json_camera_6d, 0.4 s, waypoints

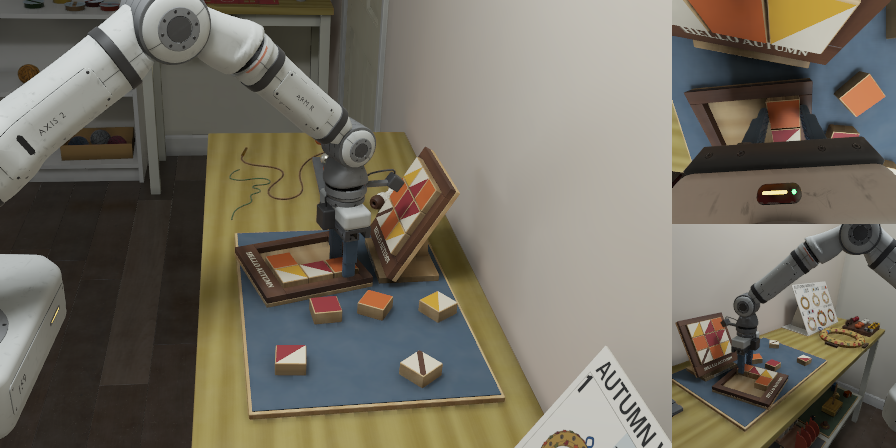R 10 65 1429, -4 88 47, 39 45 -80, 45. Base. Camera 780, 4 -88 -47
{"arm": {"position": [0.010, 0.065, 1.429], "rotation": [0.919, -0.153, 0.364, 0.393, 0.451, -0.801], "gripper": 0.045}, "base": [0.000, 0.000, 0.000]}

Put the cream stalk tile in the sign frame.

{"arm": {"position": [0.010, 0.064, 1.428], "rotation": [0.919, -0.152, 0.364, 0.393, 0.451, -0.801], "gripper": 0.055}, "base": [0.000, 0.000, 0.000]}
